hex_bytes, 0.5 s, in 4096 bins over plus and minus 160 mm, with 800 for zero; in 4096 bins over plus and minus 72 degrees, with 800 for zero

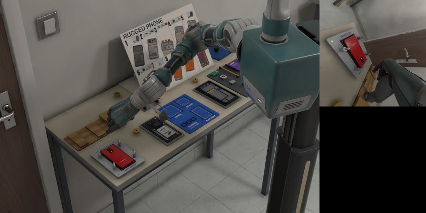R -187 1128 1394, -38 82 42, -72 1 -69, 43, tips 15 7 124, 15 86 125, 6 44 75, -10 40 66, -22 39 59. Base. Camera 1205, -1 60 80, 100 2 0

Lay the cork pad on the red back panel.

5B85869F87FD7FB8138EB800800800800800800800800800800800800800800800800800800
